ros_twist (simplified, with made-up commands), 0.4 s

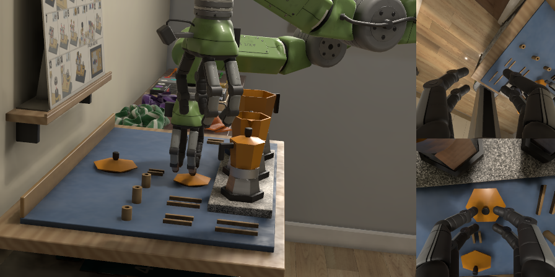R 504 46 881, 0 0 -100, 6 100 0, 26, tips 18 -21 147, 18 21 147, -18 20 146, -18 -21 147. L 438 401 1085, 0 0 -100, 57 -82 0, 61, tips 18 38 146, 18 -38 147, -18 -38 147, -18 38 147. Base. Camera 343 1446 1329, 8 -96 -26, -99 -10 8

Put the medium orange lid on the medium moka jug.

right_twist: {linear: {x: 0.002, y: -0.001, z: -0.013}, angular: {x: 0.00, y: 0.00, z: 0.00}}
right_gripper: {position: 0.026}
right_thumb: {thumb_x: 0.000, thumb_y: 0.000, thumb_z: 0.000}
right_index: {index_x: 0.000, index_y: 0.000, index_z: 0.000}
right_middle: {middle_x: 0.000, middle_y: 0.000, middle_z: 0.000}
right_ring: {ring_x: 0.000, ring_y: 0.000, ring_z: 0.000}
left_twist: {linear: {x: 0.000, y: 0.000, z: 0.000}, angular: {x: 0.00, y: 0.00, z: 0.00}}
left_gripper: {position: 0.060}
left_thumb: {thumb_x: 0.000, thumb_y: 0.000, thumb_z: 0.000}
left_index: {index_x: 0.000, index_y: 0.000, index_z: 0.000}
left_middle: {middle_x: 0.000, middle_y: 0.000, middle_z: 0.000}
left_ring: {ring_x: 0.000, ring_y: 0.000, ring_z: 0.000}
cmd_vel: {linear: {x: 0.000, y: 0.000}, angular: {z: 0.000}}
